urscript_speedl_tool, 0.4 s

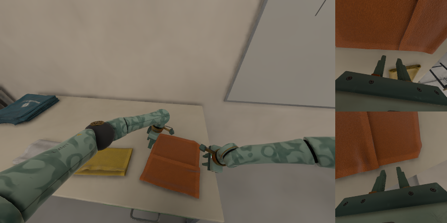R 201 589 291, -20 91 36, 24 -31 92, 30. L -99 585 388, -32 93 -18, -25 -27 -93, 30. Base. Head 7 40. Camera 1464, 0 64 77, 100 0 0

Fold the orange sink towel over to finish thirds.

speedl(in_tool([0.022, 0.073, -0.017, 0.31, -0.26, 0.08]), a=5) # right
rq_move(186) # right
speedl(in_tool([-0.008, -0.035, -0.054, 0.25, 0.24, -0.06]), a=5) # left
rq_move(186) # left
set_base([0.000, 0.000, 0.000])
set_head([0.00, 0.00])
